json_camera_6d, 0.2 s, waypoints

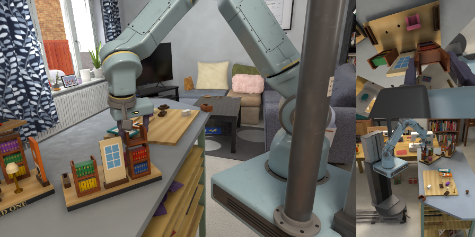R -143 39 647, -8 85 52, 87 -20 46, 57. Camera 393, -4 -95 -32
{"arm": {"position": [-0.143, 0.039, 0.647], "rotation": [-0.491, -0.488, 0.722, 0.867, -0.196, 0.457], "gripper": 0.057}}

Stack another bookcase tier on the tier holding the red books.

{"arm": {"position": [-0.143, 0.044, 0.649], "rotation": [-0.491, -0.488, 0.722, 0.867, -0.196, 0.457], "gripper": 0.054}}
